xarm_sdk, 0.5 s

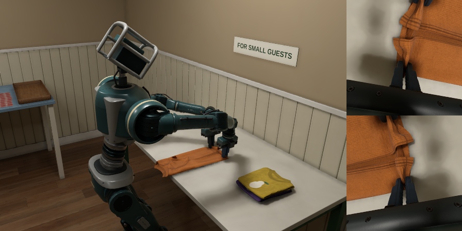R 572 -78 19, 0 13 -99, 100 1 0, 8. L 572 50 17, 0 -12 -99, -100 0 0, 7. Base. Camera -415 -1232 874, 46 80 -38, 87 -49 0
right.set_servo_cartesian([572.3, -77.7, 18.6, -179.9, -7.6, 90.7])
right.set_gripper_position(60)
left.set_servo_cartesian([572.4, 49.7, 17.3, -179.8, -6.7, -89.8])
left.set_gripper_position(54)
base.move(0.0, 0.0, 0.0)

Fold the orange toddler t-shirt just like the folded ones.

right.set_servo_cartesian([571.2, -78.6, 17.4, -180.0, -7.6, 90.7])
right.set_gripper_position(30)
left.set_servo_cartesian([570.4, 50.5, 14.3, -180.0, -6.6, -89.7])
left.set_gripper_position(52)
base.move(-0.1, 0.2, 0.0)
